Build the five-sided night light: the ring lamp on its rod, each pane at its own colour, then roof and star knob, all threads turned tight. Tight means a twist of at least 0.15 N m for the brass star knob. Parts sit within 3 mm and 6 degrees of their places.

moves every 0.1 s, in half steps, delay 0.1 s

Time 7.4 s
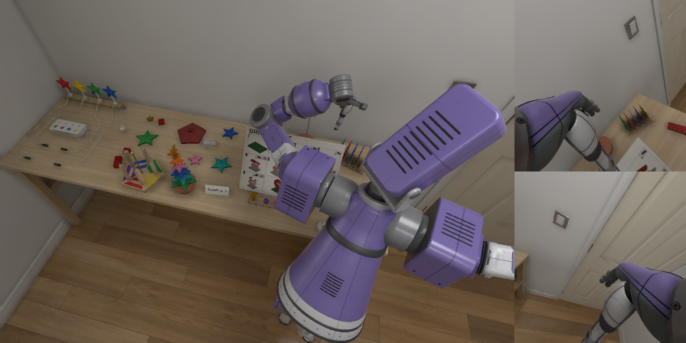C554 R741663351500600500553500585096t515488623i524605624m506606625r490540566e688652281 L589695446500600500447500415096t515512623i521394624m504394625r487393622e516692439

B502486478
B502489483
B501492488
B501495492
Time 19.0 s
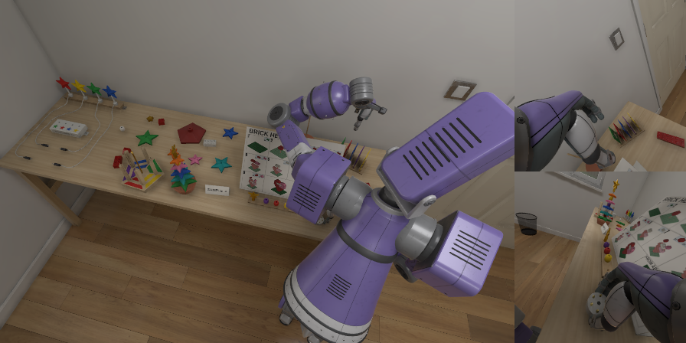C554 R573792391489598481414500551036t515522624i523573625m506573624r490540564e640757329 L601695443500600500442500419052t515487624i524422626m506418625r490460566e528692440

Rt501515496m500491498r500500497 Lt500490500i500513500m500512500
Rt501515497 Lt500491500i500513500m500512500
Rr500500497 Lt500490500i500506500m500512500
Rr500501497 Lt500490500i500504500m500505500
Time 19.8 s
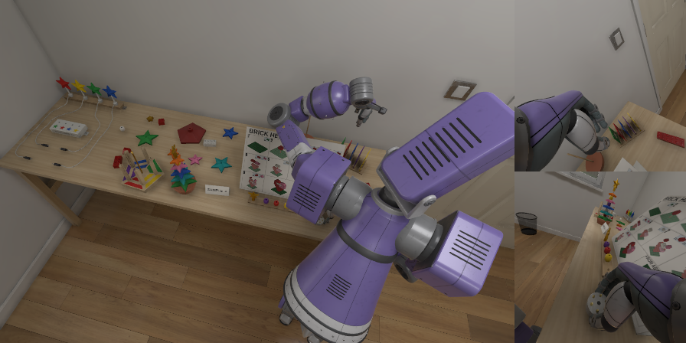C554 R573792391489598481414500551035t515522624i524572625m506572624r490541558e640757329 L601695443500600500442500419015t515469625i524439626m506439626r490460566e528692440

R500468500r500501499 L511496491503490500500t500499500i500500499m501500500r500500501e515486506
R498432501 L522492483506480498500i500498501m500499501r500500501e530468509
R500406500 L534494476509470498500r500500501e540444512
R501394502 L540504474509464498500e540422509
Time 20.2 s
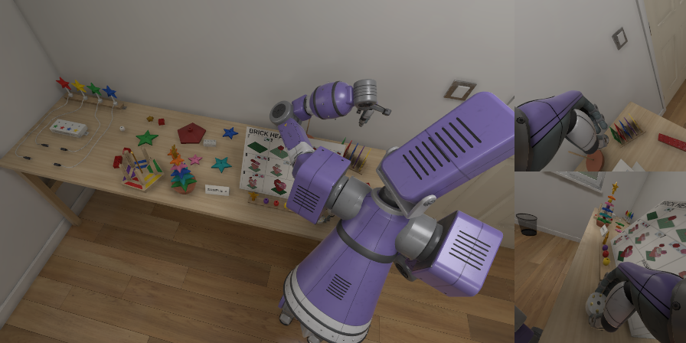C554 R573785391489598481414500551035t515522624i524572625m506572625r490542556e641756331 L603695441500600502448502415010t516466624i523441625m506440625r490460566e531689441

R511394501500502500500t501518495r500501500 L539510475509462498500e539414505
R525398503500506500500t501521495i499489498m500491498e534472550 L537514479509462498500e546412500
R554418504500514500500t502523494i499488498m499490498e575464541 L535518483507462499500e553416494
R581440506497520500500t502524493i499487497m499489497e597460520 L534522489507462499500e558424490
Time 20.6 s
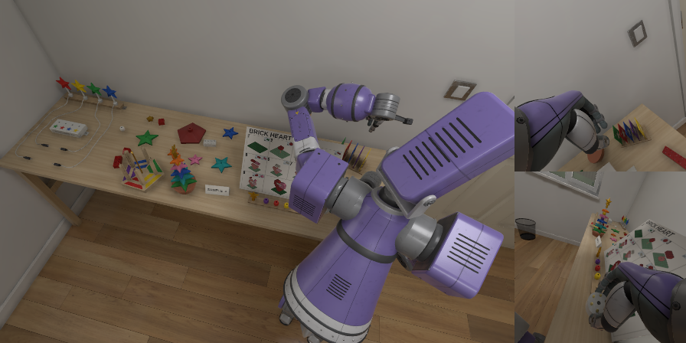C554 R577761391488598482416500554035t515522624i524572625m507572625r490543556e648750341 L612697436500600509476509403012t515467624i524440626m506440626r490460566e543668442

R597456508498524501500i498487497e596464493 L532526493507462499500e563436486
R602464507498524501500t502520495i498489497m500491497e580472476 L529530498506462501500e565450485
R603468506500524500500t501516497i498491498m500493498 L525536503506462501500e568464483
R605468507500526500500t502517496i499490498m500492498 L526542507506462501500e565470482
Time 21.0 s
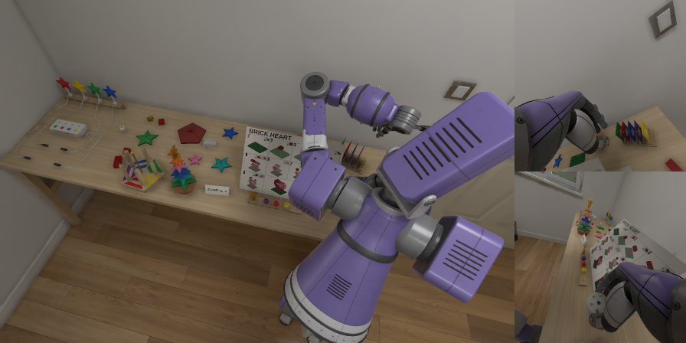C554 R594752393485598483425500566034t515522624i524572625m506572625r490543556e662745339 L618701435497599513500513401012t515467624i524440626m506440626r490460566e553658439

R603470508500526500500 L524546512504462502500e562476482
R603468508499526498500 L524548517503462500500e561482480
R605468507499526498500t501517496i499491498m501493498 L523554523503462500500e560486479
R605468507500526500500 L521562530503460500500e561498480
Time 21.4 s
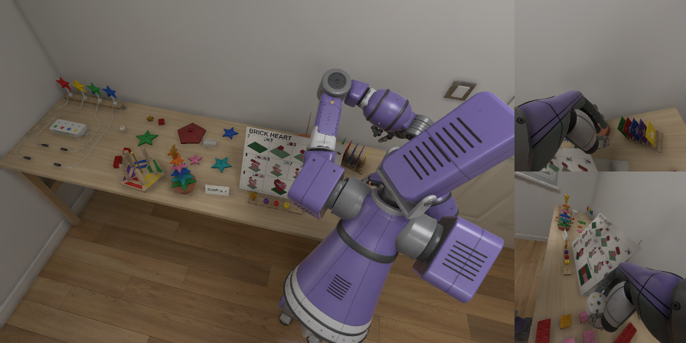C554 R616746394482598487439500579035t516522624i524572625m506572625r490543556e674741331 L623711437492599515527516405012t515467624i524440626m506440626r490460566e566653436

R603468508500526500500 L520568535502462499500e555522490
R603468508500526500500 L521574540500462497500e546544500
R605468507499526498500 L521582547498462497500e542558502
R605468507499526498500 L521588552498462497500
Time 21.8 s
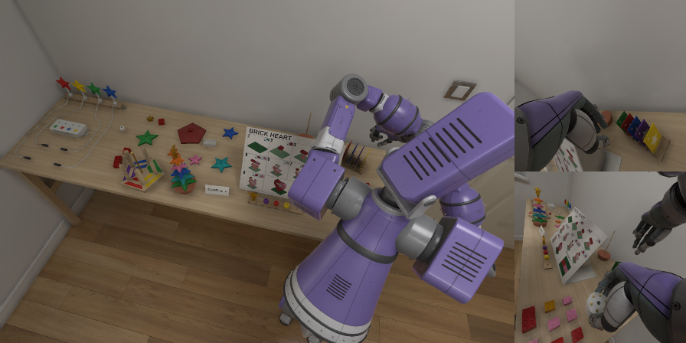C554 R641738396480597491457500590035t515522624i524572625m507572625r490543556e685734323 L627727446488599512556517419012t515467624i524440626m506440626r490460566e580660433

R596470506500524500500 L521592552498466494500
R586472506500522500500 L522590554499468493500
R568480505500516500500 L519588554498472491500
R548486503500512500500 L519582551498476491500
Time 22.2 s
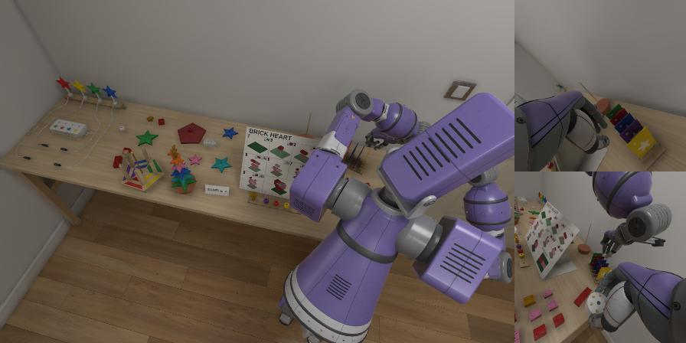C554 R658732397478597494471500596035t515522624i524572625m507572625r490543556e689730320 L631744455489599508573514433012t515467624i524440626m506440626r490460566e587672433

R527492502 L515562539498484494500
R513496500499504498500 L511544527499488496500
L507524515
R500500500 L503512508500498497500
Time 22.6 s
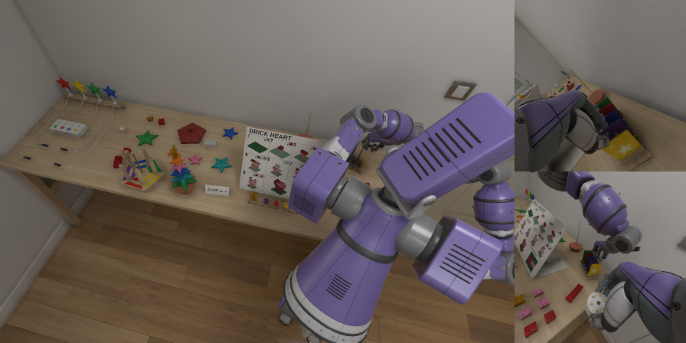C554 R666730398478597495477500597035t515522624i524572625m507572625r490543556e691727319 L635758464492600505583509445012t515467624i524440626m506440626r490460566e593686430

hold
hold
hold
L504520499e513508490
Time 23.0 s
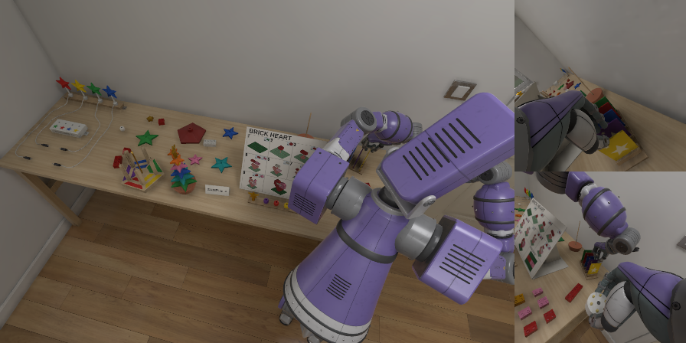C554 R666730398479598494477501597035t515522624i524572625m507572625r490543556e691727319 L635759465493600505583509445012t515467624i524440626m506440626r490460566e593686430

L507540499501502502500
L507544499
L503534500
L500516500
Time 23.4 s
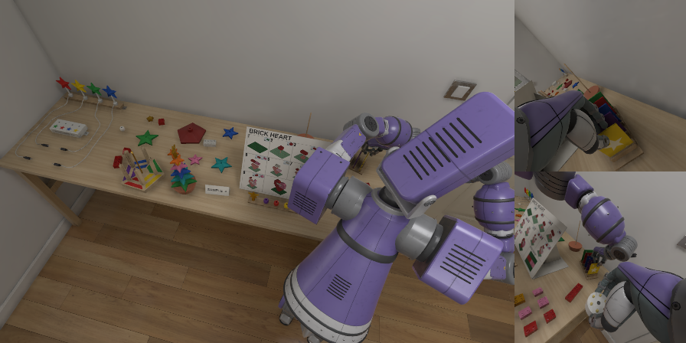C554 R666730398478597494477501597035t515522624i524572625m507572625r490543556e691727318 L636766465492600505583509445012t515467624i524440626m506440626r490460566e596690427

L499506498
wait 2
Lt500495500i500506500m500505500
hold
Lt500495500i500507499m500506499
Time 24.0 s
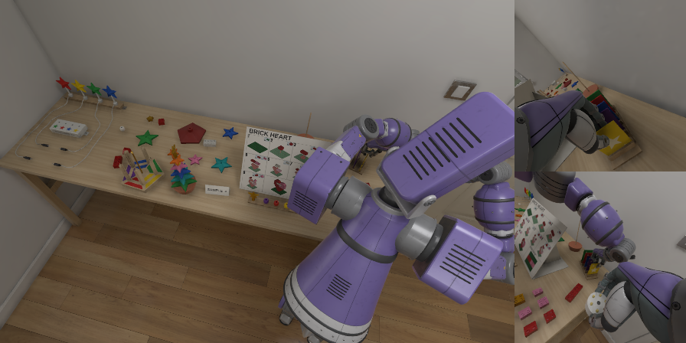C554 R666730398479598494477501597035t515522624i524572625m507572625r490543556e691727318 L636768465492600505583509445008t515465624i524442626m506442626r490460566e596692427

Lt500495500i500506499m500506499
L500480500t500496500m500505500
L500446500t500497499i500502500m500500499
L500414500t500492497i499503498m500501498r500500498
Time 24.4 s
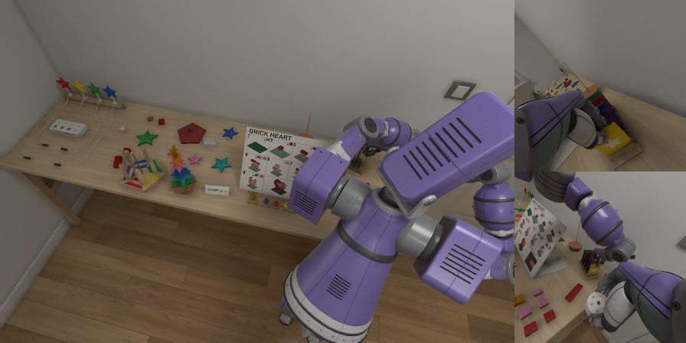C554 R666730398478598494477501597035t515522624i524572625m507572625r490543556e691727318 L636766465492600505583509445000t515462625i524447626m506447626r490460566e596691427

L500394500t501489496i498504498m500503498r500500497e481430515
L500388500t501490496m500504498r500500497e482426509
L500388500i499506498m500506498r500500497e482430504
L496394498498508501500t501491497r500500497e477436506
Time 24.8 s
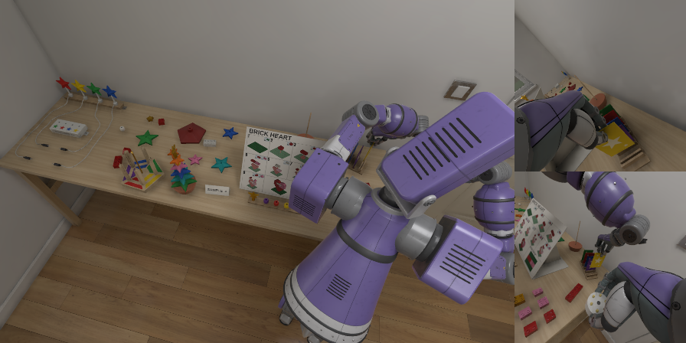C554 R666730398478597494477501597035t515522624i524572625m507572625r490543556e691727319 L636746465493600506583509444000t515460624i523447625m506446625r490460563e592677430

L492402496498520501500m499505498r500500497e466434509
L485424491497530500500i498505498r500500497e455442514
L483450488497534500500e447452513
L480464488498538501500r500499497
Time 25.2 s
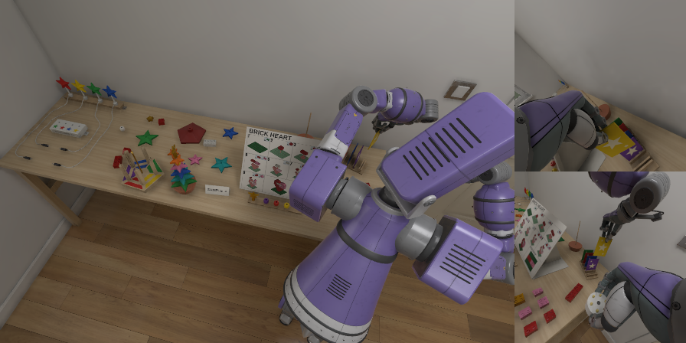C554 R666730398478597495477500597035t515522624i524572625m507572625r490543556e691727318 L634724463494600506573509432000t515461624i524448625m506447625r490460559e582661433

L480476488498538501500
L481470489497540500500
L479472489496540501500r500499499
L480470488498538501500
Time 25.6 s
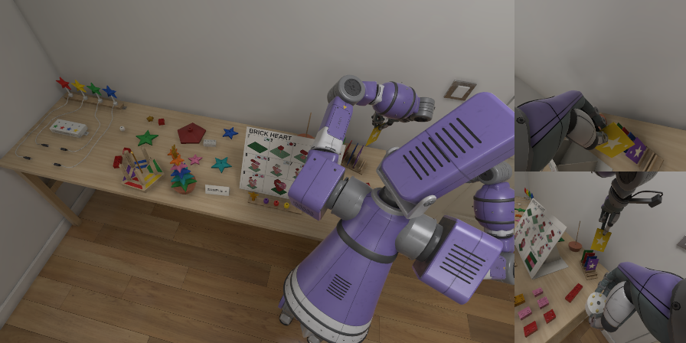C554 R666730398478597495477500597035t515522624i524572625m507572625r490543556e691727319 L631719461495600506554508416000t515461624i523448625m506447625r490459557e574657435

L482472486498538501500
L481472489497538500500e443474502
L480472490497540500500
L480470488498538501500
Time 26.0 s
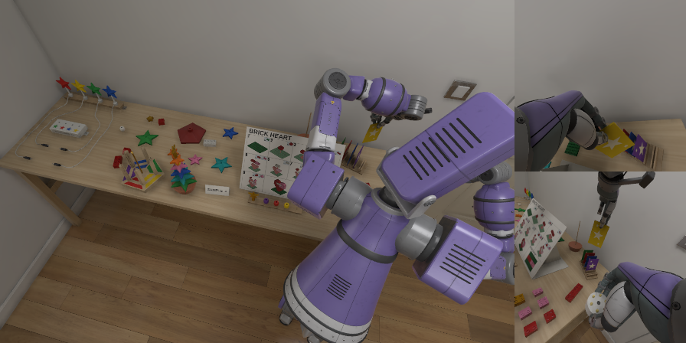C554 R666730398478597495477500597035t515522624i524572625m507572625r490543556e691727318 L626712458496600506524507403000t515461624i523448625m506447625r490458556e558651436

L480470488497540502500
L481470489497540500500
L481472489497538500500
L480470488497538500500
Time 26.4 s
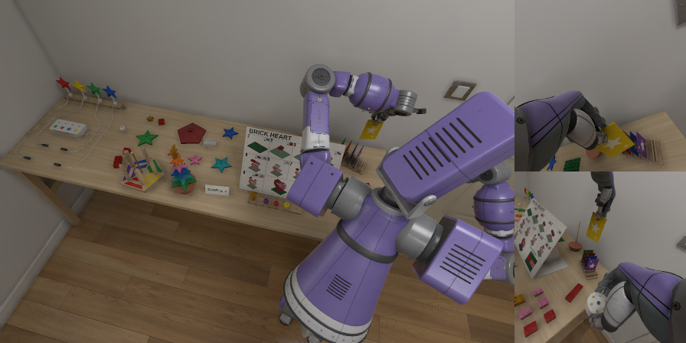C554 R666730398478597494477500597035t515522624i524572625m507572625r490543556e691727318 L623707456497600506499506400000t515461624i523448625m506447625r490458556e549650436

L480472488498540501500
L480472488498540501500e440500491
L480472488497540500500e443506492
L480472488497538500500e448524498
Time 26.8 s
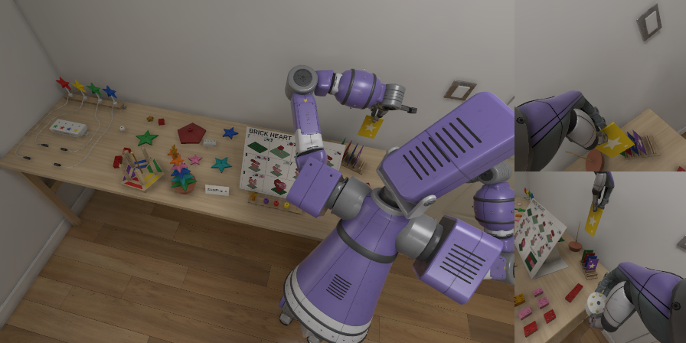C554 R666730398478597494477500597035t515522624i524572625m507572625r490543556e691727318 L618700453498600505467505406000t515461624i523448625m506447625r490458556e533650435

L480472490497538500500e450528498
L480474490497538502500
L481468489498540501500
L482470486497540500500
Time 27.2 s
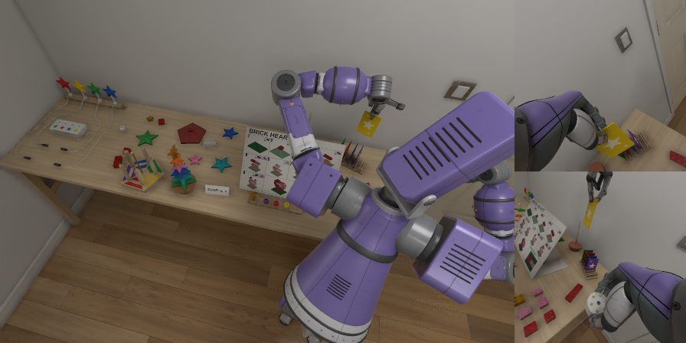C554 R666730398478598495477500597035t515522624i524572625m507572625r490543556e691727318 L614695451499600504445503417000t515461624i523448625m506447625r490458556e525654434

L480472488497540500500
L480472490497540500500
L481472489498538501500e478522497
L481472489498538501500
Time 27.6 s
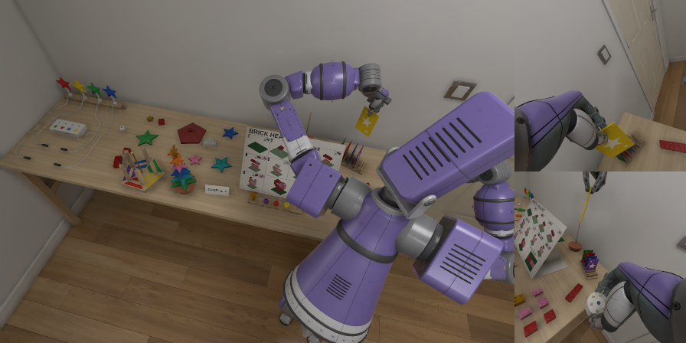C554 R666730398478597494477500597035t515522624i524572625m507572625r490543556e691727318 L610689448500600503423502436000t515461624i523448625m506447625r490458556e517658432

L481472489498538501500
L480470488497540500500
L480472488496540501500
L481472489498538501500
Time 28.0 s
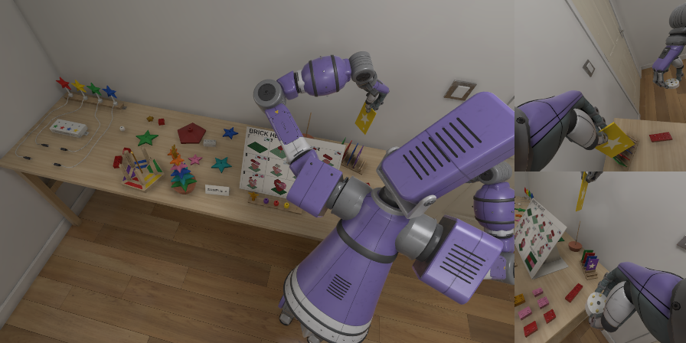C554 R666730398478598494477500597035t515522624i524572625m507572625r490543556e691727318 L606682446501600501407501463000t515461624i523448625m506447625r490458556e513661431

L483474491498536501500
L485478491498532501500
L488484494498524501500
L493490495500514500500
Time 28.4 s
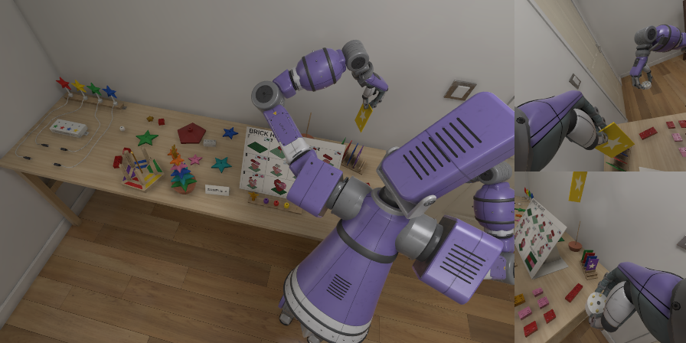C554 R666730398479598494477501597035t515522624i524572625m507572625r490543556e691727318 L602677444500600500401500487000t515461624i523448625m506447625r490458556e513662431

L498494497500508500500
hold
Lt502490497i500504499r500499499
hold
